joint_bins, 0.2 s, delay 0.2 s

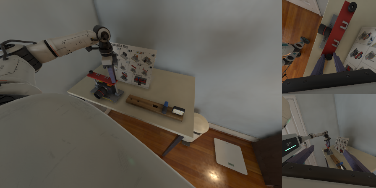R joints 32 40 1 101 -54 85 -29, 434 -165 1195, 2 100 -7, 94 -4 -34, 128. L joints 70 81 -66 96 -93 95 150, 408 492 968, 0 0 -100, 69 72 0, 35. Torso joints 395. Base. Head 38 48. Camera 132 49 1362, 53 41 -74, 62 -79 0

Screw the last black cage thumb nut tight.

128 128 128 128 128 128 128 255 128 128 128 128 128 128 128 0 128 128 128 128 128 128
